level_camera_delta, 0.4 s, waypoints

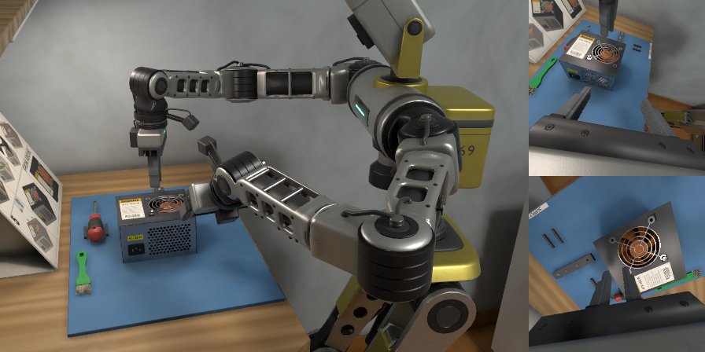R -224 479 1086, 0 100 0, 7 0 -100, 21. L -91 465 916, -30 64 71, 92 0 39, 88. Base. Camera 612, 1 40 92, 100 -2 0

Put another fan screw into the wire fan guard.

R497507542500403500500 L500500500 B500500500
